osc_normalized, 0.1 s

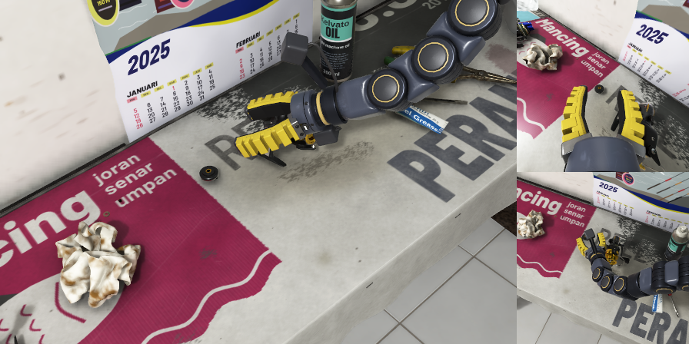R 609 122 100, 75 -52 -41, -57 -82 1, 44. Camera 785 619 564, -23 -66 -72, -92 39 -6

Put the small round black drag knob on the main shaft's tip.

[0.050, -0.025, -0.078, 0.014, 0.010, -0.025, 0.04]
